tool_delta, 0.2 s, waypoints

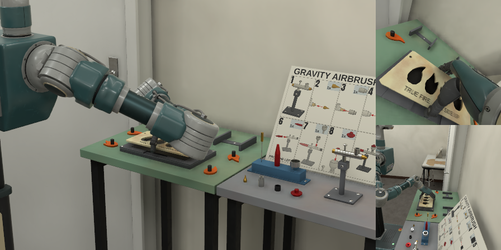R -67 651 1829, 1 100 8, 55 -7 83, 96, tips 16 -23 117, 21 104 125, 4 99 127, -13 100 122, -28 110 98. Base. Camera 683, 0 31 95, 100 0 0

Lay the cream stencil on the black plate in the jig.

R500500502500500500499t499503501i500499500m500497500r500496501l500501499
